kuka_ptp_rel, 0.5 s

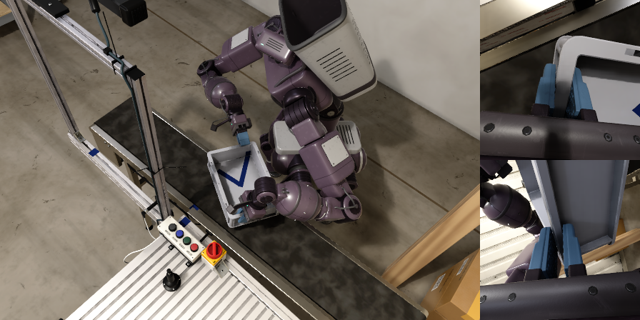R joints 95 19 -64 121 53 -45 -83, 419 256 122, -25 90 -35, 9 -34 -94, 11. L joints -2 48 66 133 -110 97 18, 440 566 104, 37 9 -93, 26 -96 1, 14. Torso joints 54. Camera 555 1171 1346, -8 -56 -82, -100 5 6

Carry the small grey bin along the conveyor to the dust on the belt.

R: PTP_REL {A1 5.57, A2 -10.56, A3 -4.74, A4 -14.56, A5 11.10, A6 6.15, A7 -11.71}
R: GRIP(6.2)
L: PTP_REL {A1 -6.28, A2 -9.52, A3 8.58, A4 -7.45, A5 0.57, A6 -2.29, A7 -10.20}
L: GRIP(0.0)
SET_torso({t1 1.1})
